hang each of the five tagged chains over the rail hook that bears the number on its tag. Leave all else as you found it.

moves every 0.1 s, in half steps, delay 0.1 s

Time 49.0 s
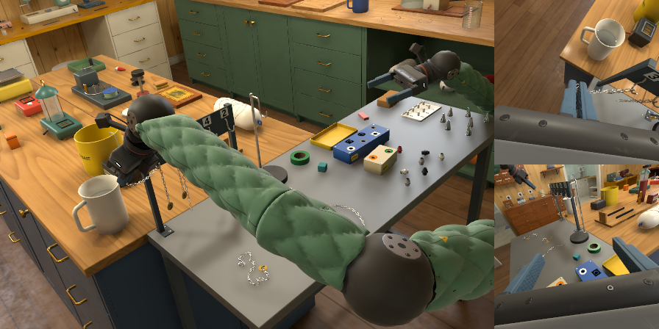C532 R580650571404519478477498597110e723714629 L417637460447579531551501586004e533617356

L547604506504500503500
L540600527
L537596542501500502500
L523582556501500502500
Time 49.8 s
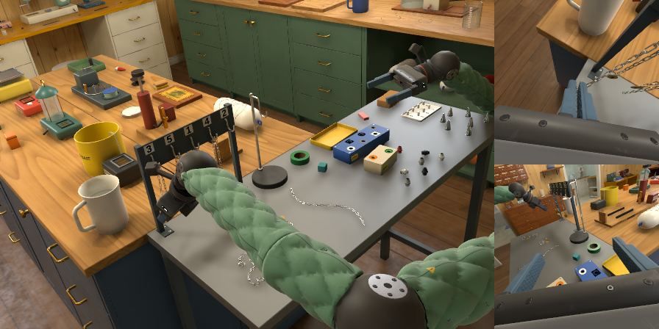C532 R580650571404519478477498597110e723714629 L428674476445577532550500586004e530631352

L501510524500502500526
L503500510
hold
hold
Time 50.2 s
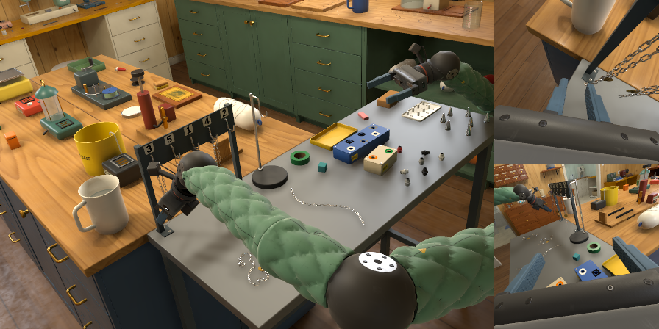C532 R580650571404519478477498597110e723714629 L427677480445577532551500586030e529626357

hold
hold
L504496500
hold
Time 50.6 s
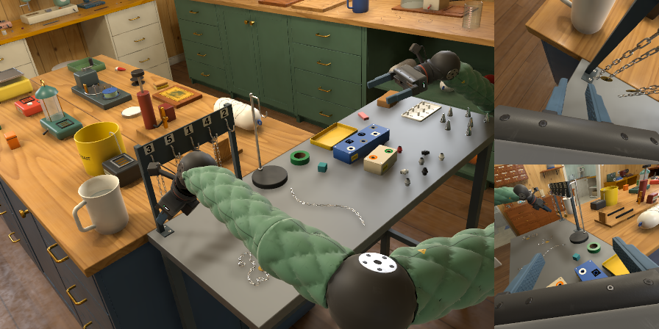C532 R580650571404519478477498597110e723714629 L427676481445577532551500586030e529626357

hold
L511496490e496512500
L522496480500500500503e501524484
L540496464499504498500
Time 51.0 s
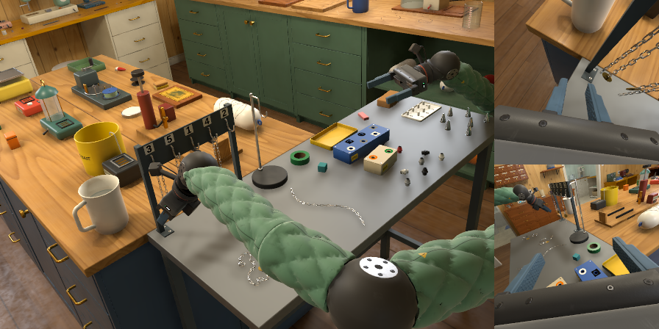C532 R580650571404519478477498597110e723714629 L428677480445577532551500586030e529627356

L558496455498506496505
L566500454498508496500
L565502456496508497500
L564506462496508496500
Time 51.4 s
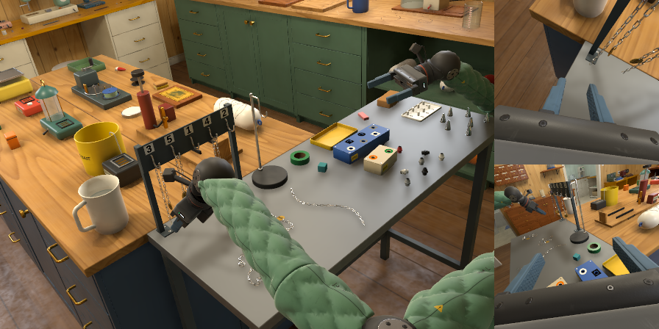C532 R580650571404519478477498597110e723714629 L439677471448578534555500584035e532644345

Re495506498 L565506464496508496500e504642485
L566506463496508496500e509630491
L571508458495510494504e517610489
L581506456495512494500
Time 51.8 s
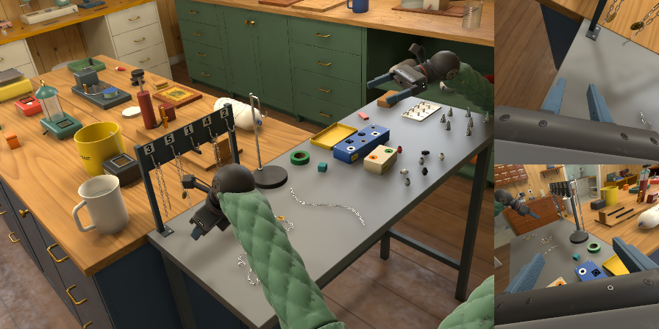C532 R580650571404519478477498597110e723714629 L454678463453581535560500580035e534682340

R504498500 L594512451492514493500
L597516452492514493500
L597518452494512492500
L597524452494512492500
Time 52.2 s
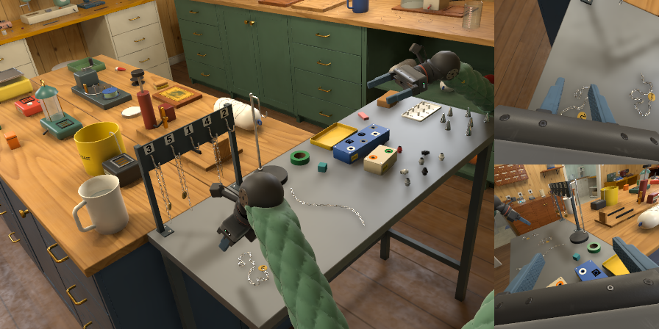C532 R580650571404519478477498597110e723714629 L473682454460584536568500574039e542706340

L592528456495510494500
R502496499 L577536466496508496500
L557538476
L534532488496502497500
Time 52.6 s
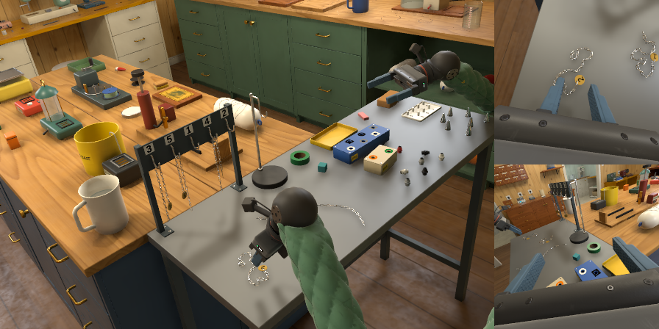C532 R580650571404519478477498597110e723714629 L489689447464586536572500570039e551721339

L516524496
L505512502
L503502501
hold
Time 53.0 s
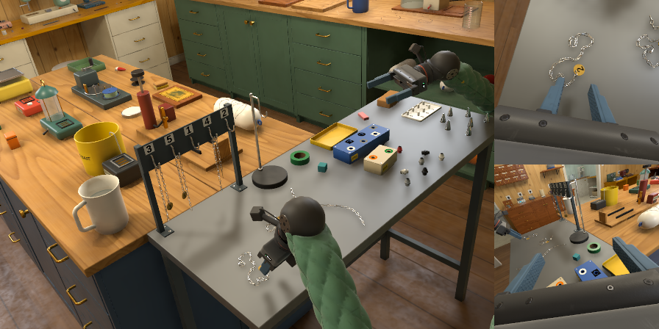C532 R580650571404519478477498597110e723714629 L491693447465587535572500570039e552724338

hold
hold
hold
hold
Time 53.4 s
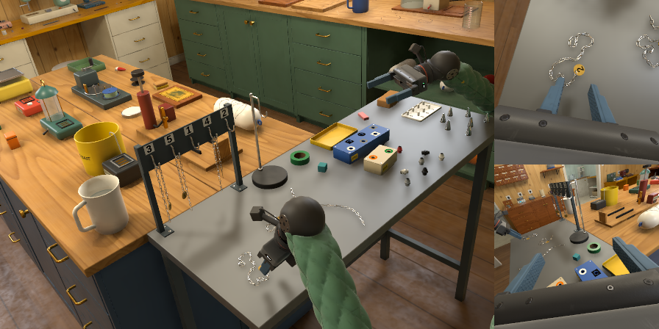C532 R580650571404519478477498597110e723714629 L491693446465587535572500570039e552724338

hold
hold
hold
hold
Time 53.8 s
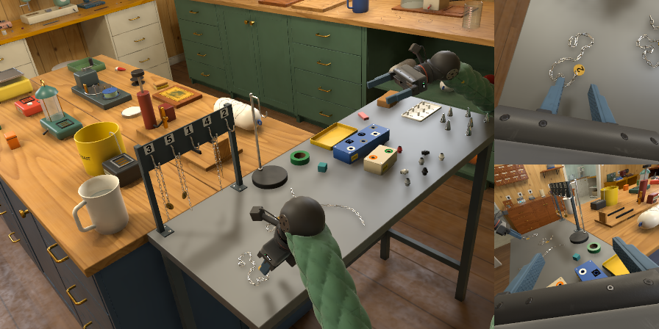C532 R580650571404519478477498597110e723714629 L491693447465587535572500570039e552724338

hold
hold
hold
hold
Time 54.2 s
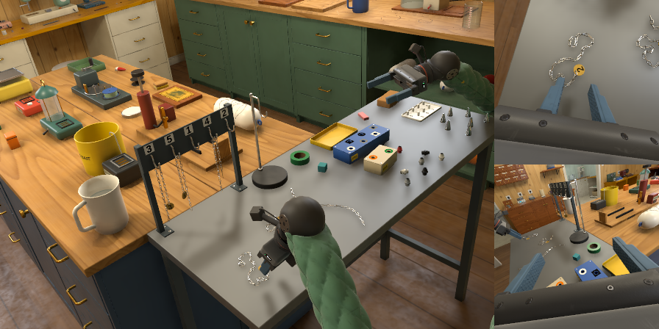C532 R580650571404519478477498597110e723714629 L491693447465587535572500570039e552724338

hold
hold
L501498502500504500482
L497500504500508500500
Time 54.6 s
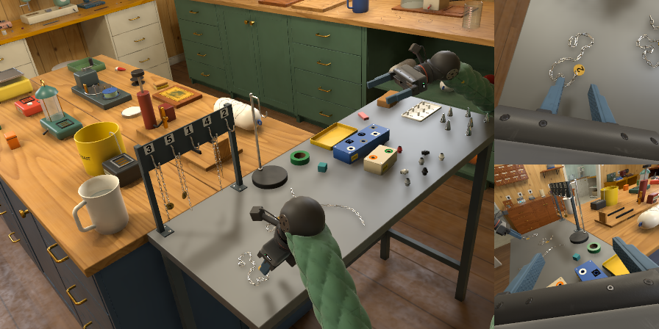C532 R580650571404519478477498597110e723714629 L491693447466587536572500569039e552724338

L496502506501516502500
L495504507501522502500
L495506507500526500500
L496506509500528500500
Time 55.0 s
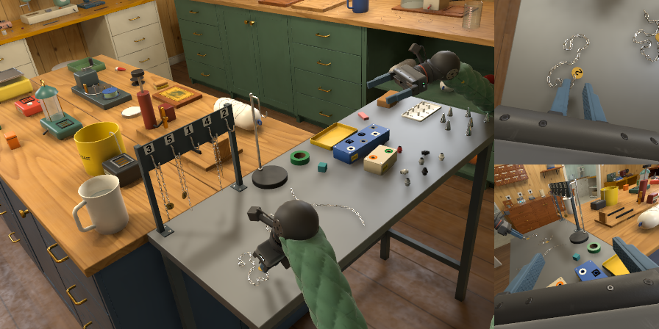C532 R580650571404519478477498597110e723714629 L489695448471587540582500558021e552724339

L496506509502526499500
L496506506502520499500
L498510505500516500500
L498514505500510500500
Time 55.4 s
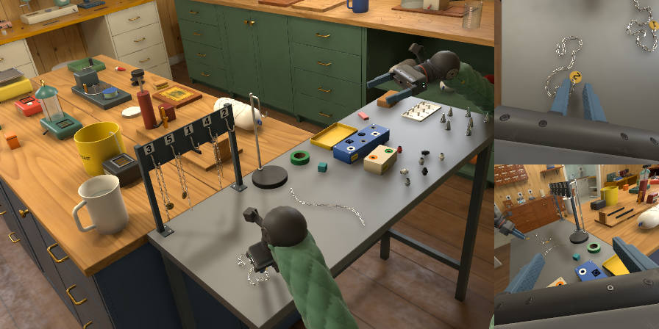C532 R580650571404519478477498597110e723714629 L488697450478587545589500545021e552724339

L499512503501504502500
L500510500
L502504499
L503500501
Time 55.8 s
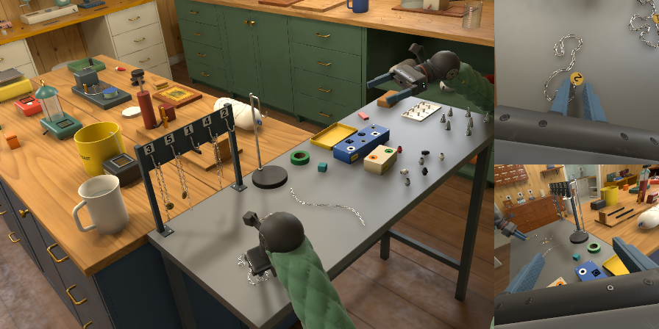C532 R580650571404519478477498597110e723714629 L487700450479586545590500543021e553726339

L503498501500500500479
hold
hold
hold
L504498500
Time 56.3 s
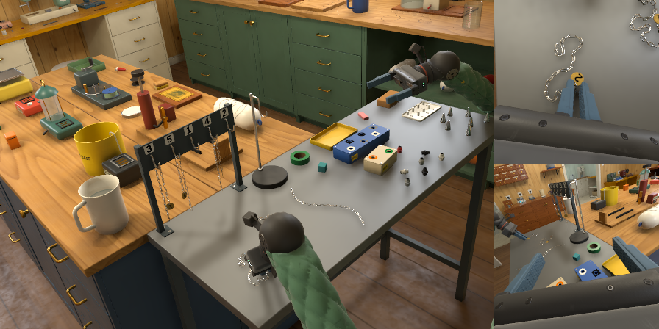C532 R580650571404519478477498597110e723714629 L487700450478586545590500543005e553726339

hold
hold
hold
L503486501
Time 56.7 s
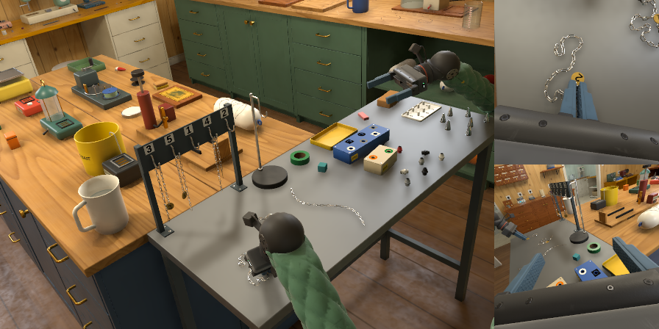C532 R580650571404519478477498597110e723714629 L487700450478586545590500543005e553726339

L502470504
L496440506e466444499
R504498500 L493416508e455426500
L489396510500498500500
